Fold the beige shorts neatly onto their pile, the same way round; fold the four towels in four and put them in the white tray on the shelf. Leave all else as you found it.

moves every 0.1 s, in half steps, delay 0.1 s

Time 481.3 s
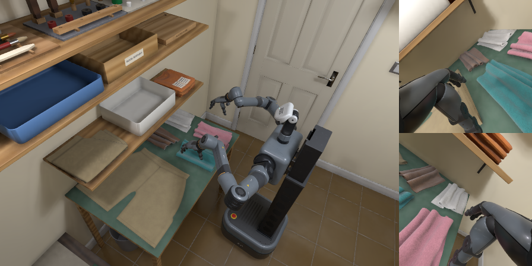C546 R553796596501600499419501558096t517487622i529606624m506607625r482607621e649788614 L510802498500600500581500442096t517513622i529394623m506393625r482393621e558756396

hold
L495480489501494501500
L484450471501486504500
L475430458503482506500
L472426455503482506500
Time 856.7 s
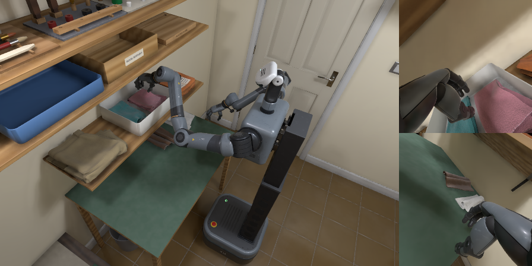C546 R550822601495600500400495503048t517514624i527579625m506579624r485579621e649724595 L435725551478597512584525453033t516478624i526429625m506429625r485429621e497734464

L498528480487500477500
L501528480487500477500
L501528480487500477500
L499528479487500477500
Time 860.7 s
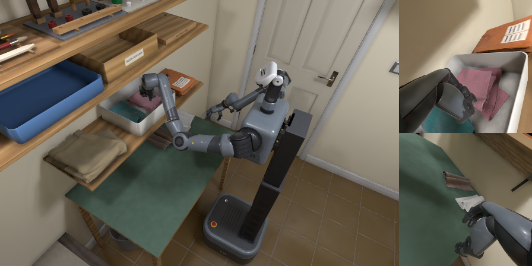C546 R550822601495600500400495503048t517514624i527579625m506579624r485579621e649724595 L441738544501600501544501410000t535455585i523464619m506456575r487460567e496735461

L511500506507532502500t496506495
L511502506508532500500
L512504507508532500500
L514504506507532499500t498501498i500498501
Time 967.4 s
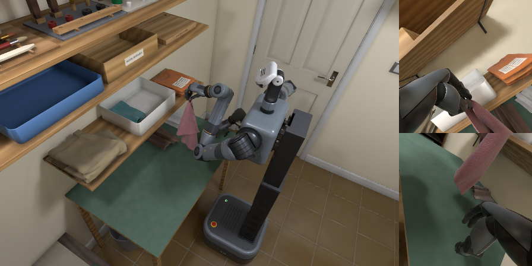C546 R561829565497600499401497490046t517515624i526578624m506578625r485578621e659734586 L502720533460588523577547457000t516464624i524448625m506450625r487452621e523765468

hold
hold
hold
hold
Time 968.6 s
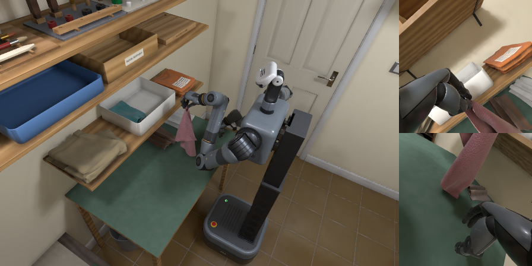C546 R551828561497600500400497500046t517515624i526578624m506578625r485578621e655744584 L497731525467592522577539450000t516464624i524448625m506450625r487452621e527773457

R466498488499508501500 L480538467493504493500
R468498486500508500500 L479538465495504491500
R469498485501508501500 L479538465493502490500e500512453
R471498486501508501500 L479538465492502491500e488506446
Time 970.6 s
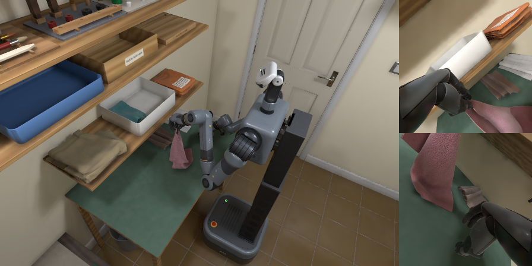C546 R533828553495600501401495516046t517515624i526578624m506578625r485578621e643763577 L484754503486598511578518440000t516465624i524448625m506450625r487452621e535781435

hold
hold
hold
hold
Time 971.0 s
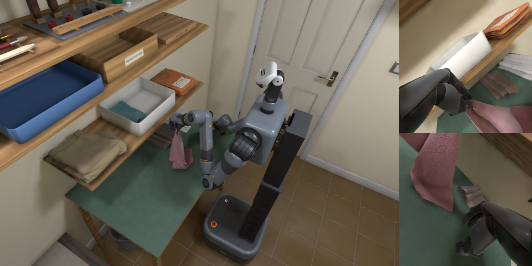C546 R533828553495600501401495516046t517515624i526578624m506578625r485578621e643763577 L484754503486598511578518440000t516465624i524448625m506450625r487452621e535781435

hold
hold
R472502488500498500500
R444502476500496500500
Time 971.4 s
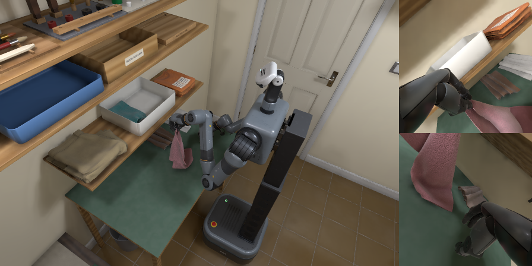C546 R533828553495600501401495516046t517515624i526578624m506578625r485578621e643763577 L484754503486598511578518440000t516465624i524448625m506450625r487452621e535781435

R434504471500494500500
R437506471500492500500
R446510471500492500500
R451510474500494500500
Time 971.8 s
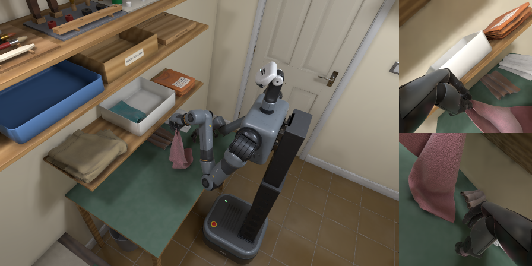C546 R520829547495600501401495512046t517515624i526578624m506578625r485578621e631769576 L484754503486598511578518440000t516465624i524448625m506450625r487452621e535781435

R456514476500494500500
R458516479500494500500
R462518480500494500500
R467524482500494500500
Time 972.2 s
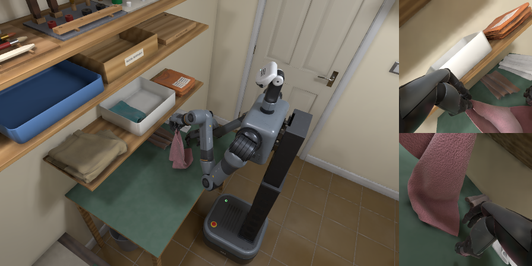C546 R510832542495600501400495507046t517515624i526578624m506578625r485578621e620773573 L484754503486598511578518440000t516465624i524448625m506450625r487452621e535781435

R472536485500494503500
R478546485e475510485
R488532490500498500500e483506491
hold
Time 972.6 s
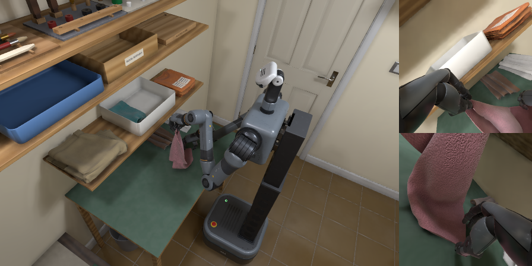C546 R504839538495600500400495503046t517515624i526578624m506578625r485578621e613775570 L484754503486598511578518440000t516465624i524448625m506450625r487452621e535781435

hold
R501500501
hold
hold
hold
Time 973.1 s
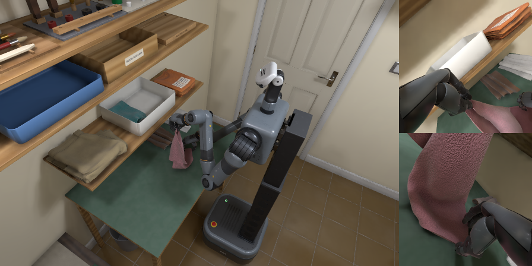C546 R504841538495600501400495503046t517515624i526578624m506578625r485578621e612776569 L484754503486598511578518440000t516465624i524448625m506450625r487452621e535781435

hold
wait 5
R500502500
R500506500
R500506500
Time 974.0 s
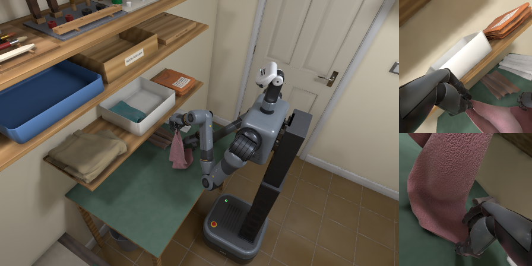C546 R504841538495600501400495503046t517515624i526578624m506578625r485578621e612776569 L484754503486598511578518440000t516465624i524448625m506450625r487452621e535781435

R501506499
R501506499
R500506500
R500506500
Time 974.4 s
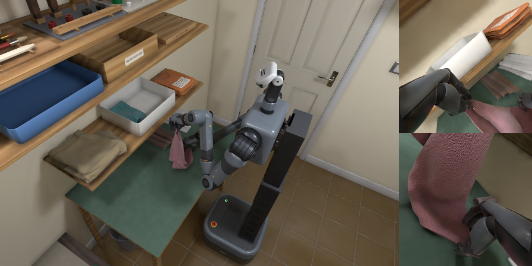C546 R504842538495600501400495503046t517515624i526578624m506578625r485578621e612776569 L484754503486598511578518440000t516465624i524448625m506450625r487452621e535781435

hold
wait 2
Rt500505500i500496500m500495500r500495500
hold
Ri500496500m500495500r500495500
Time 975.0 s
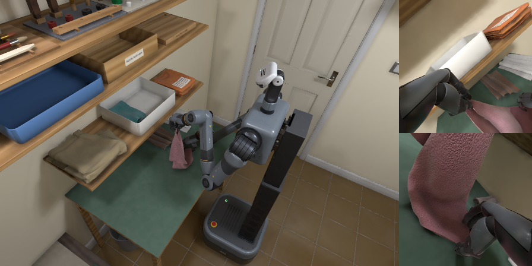C546 R504842538495600500400495503045t517515624i526577624m506577625r485577621e612776569 L485754503486598511578518440000t516465624i524448625m506450625r487452621e535781435

Rt501505500i500496500m500495500r500495500
Rt501505500i500496500m500495500r500494500
Rt501506500i500496500m500495500r500495500
Ri500496500m500495500r500494500
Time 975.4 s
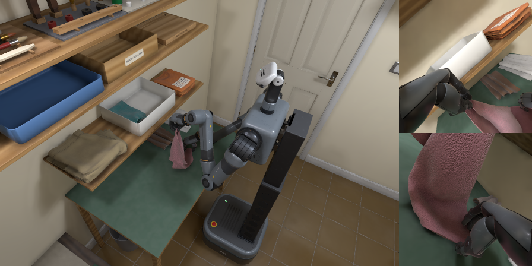C546 R504842538495600500400495503039t516516624i526572624m506571625r485570621e612776569 L485754503486598511578518440000t516465624i524448625m506450625r487452621e535781435

Rt501507500i500496500m500495500r500494500
R499504501t501507500i500496501m500494500r501494500
Rt501508499i500496500m500494499r501494500
Rt500508500i500495500m500494500r501494500
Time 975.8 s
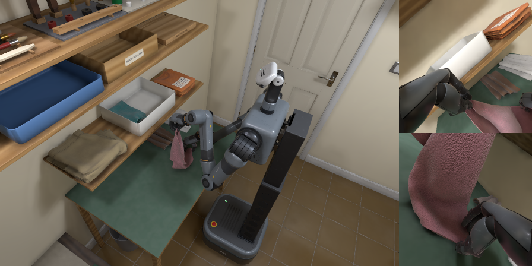C546 R504842538496600500400495503033t516518624i525568625m506566625r486563621e612776569 L485754503486598511578518440000t516465624i524448625m506450625r487452621e535781435

Rt500508500i499493500m500494500r501494500
R501506501m500495500r501494500
Rt500509499i499493499m500494499r501494500
R501506501t500510499i499492499m500494499r501494500
